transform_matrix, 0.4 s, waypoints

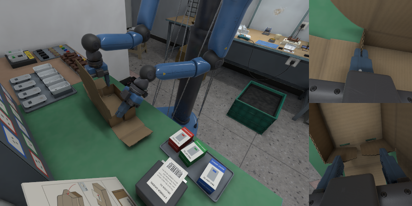R 525 -120 83, 2 0 -100, 100 0 2, 72. L 535 102 64, 70 0 -72, 0 -100 0, 2. Base. Camera 708 525 542, -49 -55 -67, -78 62 6
right matrix: -0.004 1.000 0.018 0.525 1.000 0.004 -0.004 -0.120 -0.004 0.018 -1.000 0.083; gripper: 0.072
left matrix: 0.717 0.003 0.697 0.535 0.006 -1.000 -0.001 0.102 0.697 0.005 -0.717 0.064; gripper: 0.002
base: 0.000 0.000 0.000

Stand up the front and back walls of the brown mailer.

right matrix: -0.005 1.000 -0.006 0.517 1.000 0.005 -0.004 -0.121 -0.004 -0.006 -1.000 0.068; gripper: 0.054
left matrix: 0.733 0.000 0.680 0.535 -0.001 -1.000 0.001 0.102 0.680 -0.002 -0.733 0.061; gripper: 0.021
